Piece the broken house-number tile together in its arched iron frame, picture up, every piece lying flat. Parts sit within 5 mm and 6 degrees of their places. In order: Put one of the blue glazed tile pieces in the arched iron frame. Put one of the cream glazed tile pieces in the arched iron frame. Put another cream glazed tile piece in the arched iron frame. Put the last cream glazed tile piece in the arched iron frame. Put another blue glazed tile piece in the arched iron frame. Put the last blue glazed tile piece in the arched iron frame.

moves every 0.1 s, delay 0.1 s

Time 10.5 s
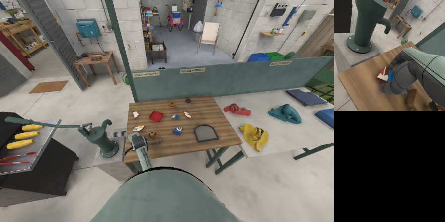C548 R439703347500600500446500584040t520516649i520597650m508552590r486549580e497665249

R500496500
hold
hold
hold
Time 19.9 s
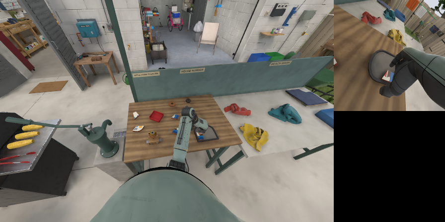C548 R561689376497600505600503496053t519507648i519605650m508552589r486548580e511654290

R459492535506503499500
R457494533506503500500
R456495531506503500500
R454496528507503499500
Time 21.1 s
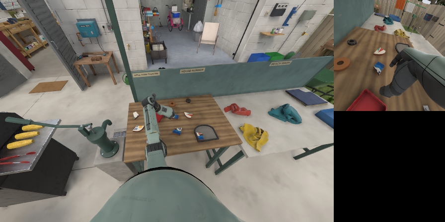C548 R499684408506594535598501480053t519507648i519605650m508552589r486548580e484642307

R446503490507503498500
R447504486506503498500
R448505483506504499500
R449506479506503499500
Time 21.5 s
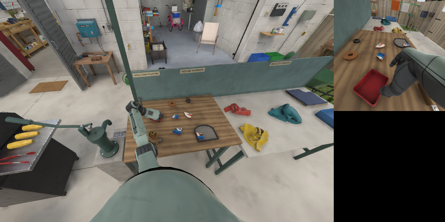C548 R475685404511589544597500475053t519507648i519605650m508552589r486548580e473641304

R450507477506503498500
R452508474505503498500
R454510474504503499500
R461512475504502499500
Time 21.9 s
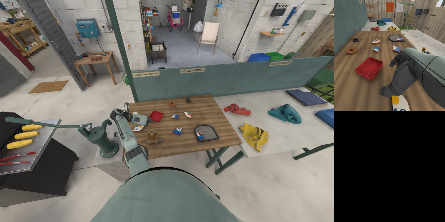C548 R453688394516584551595500470053t519507648i519605650m508552589r486548580e461640299

R468513479503502499500
R479513485502501500500
R488511492501500500500
R496508497
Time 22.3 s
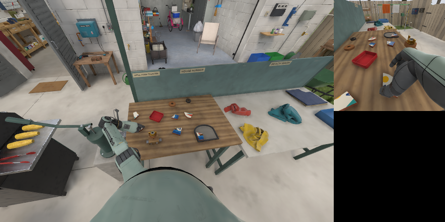C548 R439693385519581556594500467053t519507648i519605650m508552589r486548580e454638296

hold
hold
hold
R500506500
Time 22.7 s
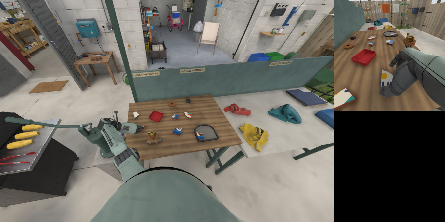C548 R438695384519581556595500467053t519507648i519605650m508552589r486548580e453638296

R499512500500501500500
R499515501
R499513501
R500510500
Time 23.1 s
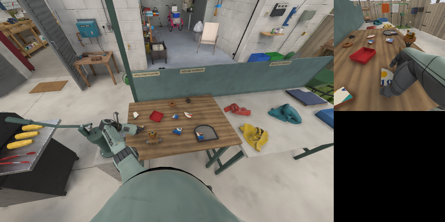C548 R437699385520581555594500466053t519507648i519605650m508552589r486548580e451636297

R500506500
R500502500
hold
hold
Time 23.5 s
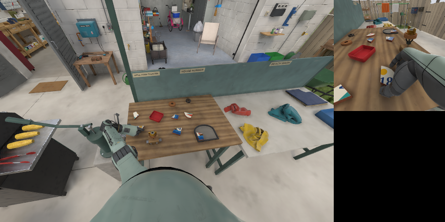C548 R437702385520581555594500466053t519507648i519605650m508552589r486548580e451635298

Rt501503500i500498500
Rt501506500i500495500
hold
Rt500505500i500495500
Rt500505500i500495500
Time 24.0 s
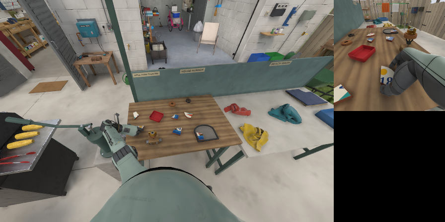C548 R437702385520581555594500467046t520512648i519601650m508552589r486548580e451635298

Rt500505500i500495500
Rt500504500i500495500
Rt500504500i500495500
Rt500501500i500498500
Rt500507500i501493500m500500498r500500498
Rt501513499i502487499m500500496r500500496
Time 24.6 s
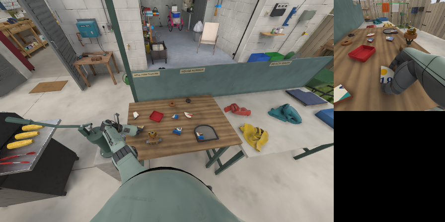C548 R437702385520581555594500467039t520516649i519595650m508552589r486548580e451635298

Rt501516498i502485498
R501499500t501517498i501484498m500500496r500500496
R501491500m500500496r500500497
R501482500m500500496r500500497
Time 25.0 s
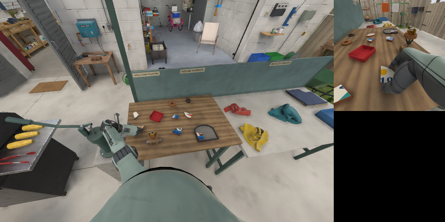C548 R438702384520581555594500467036t519518649i519594650m508553584r486548575e451635298

R503472500500499500500m500500496r500501497
R506464499500498500500
R511463499500497500500m500500496r500501497
R517466500500495500500
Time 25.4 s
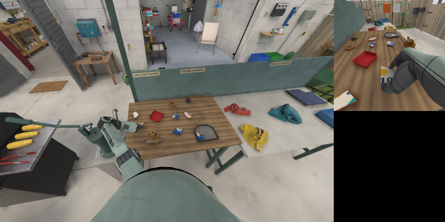C548 R439688384518581556595501469036t519518649i519594650m508553580r486549571e454640295

R521468500500494499500t502516498m500501497r500501497
R526470500500492499500
R531472499500491499500
R535473499501490499500m500501499r500502499
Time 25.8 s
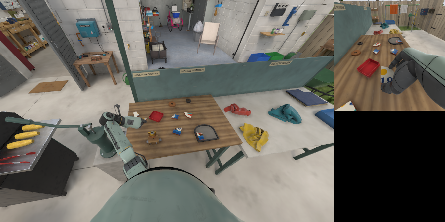C548 R449675384511582557598500480037t519518649i519594650m508554576r486550568e462647290

R539475500501488499500
R543477500501486499500
R547478499501485499500
R550480499501485499500
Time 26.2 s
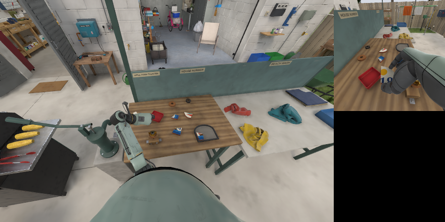C548 R466664384500581558600500500037t519518649i519594650m508554576r486552567e475655282

R551482499501485499500
R551485500501484499500
R552487500501484499500
R551489500501484499500
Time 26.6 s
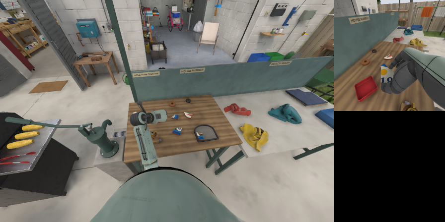C548 R488656384486581557597499524037t519518649i519594650m508554576r486552567e488660274

R548491500500485499500
R546493499500486500500
R544494500501486500500
R543495500501486499500
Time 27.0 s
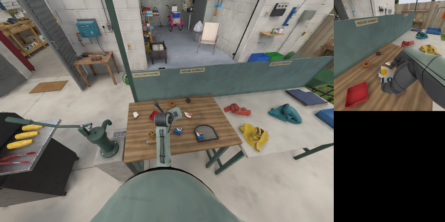C548 R509653384474581552589499546037t519518649i519594650m508554576r486552567e498662269

R544496500501487499500
R545497500501487500500
R545498500500486500500
R546498501500485499500
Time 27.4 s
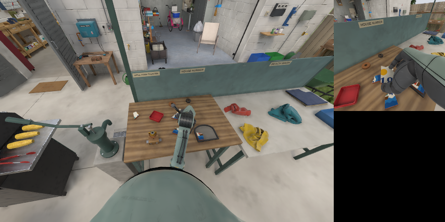C548 R528651384463581546577498564037t519518649i519594650m508554576r486552567e507662270

R549499501501484499500
R552501501501484500500
R553502500500484500500
R553504500500483500500
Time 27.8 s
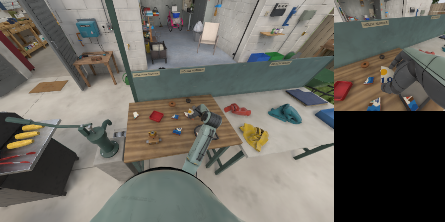C548 R550652384453581536559498581037t519518649i519594650m508554576r486552567e520658276

R553505501501483500500
R550506501501484499500
R544508500501486499500
R540509500501488499500
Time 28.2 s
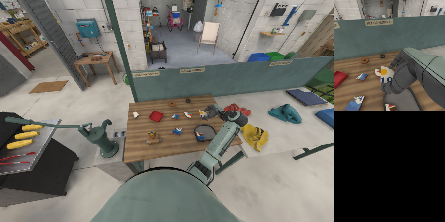C548 R571654383446581524536497593037t519518649i519594650m508554576r486552567e538649284

R535510500500489499500
R531512501500490499500
R528514501500491500500
R524515500500493500500
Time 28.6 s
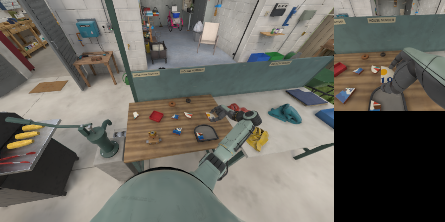C548 R587660383442580514519496598037t519518649i519594650m508554576r486552567e552638290

R521517500500494499500
R514518500500496499500t503516498
R508516500500498499500
R503511500
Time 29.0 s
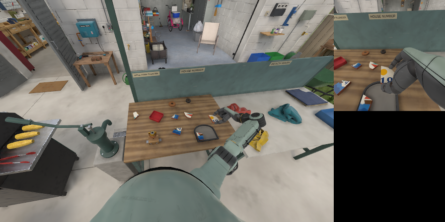C548 R594667383441580509511496599037t520518649i519594650m508554576r486552567e561627293

R501503500
hold
hold
hold
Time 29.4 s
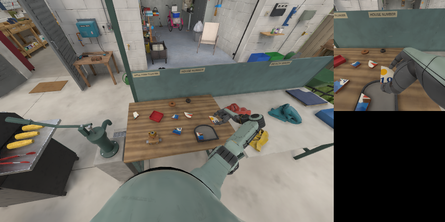C548 R595669383442581509511496599037t520518649i519594650m508554576r486552567e562627294

R500503500
R500509500e500508500
R500516500e500517500
R500522500e500522500
R500525500e500521500
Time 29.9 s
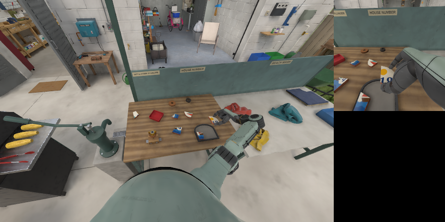C548 R595670383442581509511496599037t520518649i519594650m508554576r486552567e562627294

R500523500e500520500
R500519500e500520500
R500518500e500520500
R499519500e500520500
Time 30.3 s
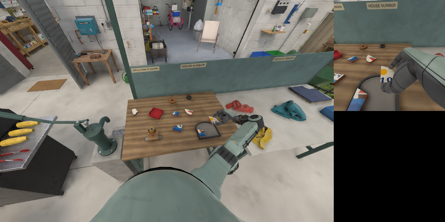C548 R595671383442581509511496599037t520518649i519594650m508554576r486552567e562626294

R499518500t500516498e500520500
R500519500e500520500
R500516499e501520500
R500509499e500516500
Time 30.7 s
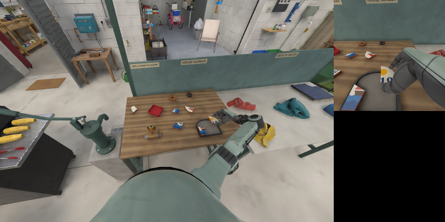C548 R595671383442581509511496599037t519518649i519594650m508554576r486552567e562627294

Re500508500
hold
hold
hold
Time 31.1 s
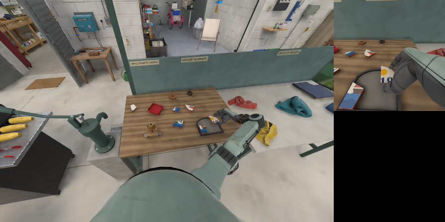C548 R595669383442581509511496599037t519518649i519594650m508554576r486552567e562627294

hold
R500503500501501500500
R499506500502502501500
R499509500
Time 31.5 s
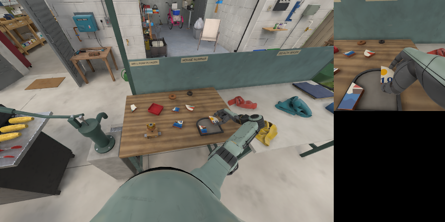C548 R595670383442581511512495599037t519518649i519594650m508554576r486552567e562627293

R499511500
R500511500
R500508500
R501503502t503516498
